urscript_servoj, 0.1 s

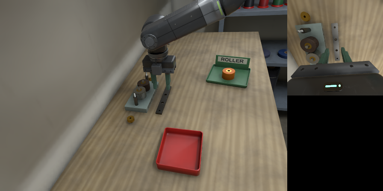R joints -8 52 61 0 67 -85, 683 19 68, 0 0 -100, -100 -4 0, 40. Torso joints 415. Base. Camera 461 625 526, 36 -71 -61, -93 -35 -14
servoj([-0.1348, 0.9038, 1.0716, 0.0004, 1.1660, -1.4788])
rq_move(163)
set_torso([0.415])
set_base([0.000, 0.000, 0.0000])

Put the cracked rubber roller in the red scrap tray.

servoj([-0.1172, 0.9317, 0.9197, 0.0006, 1.2929, -1.4962])
rq_move(101)
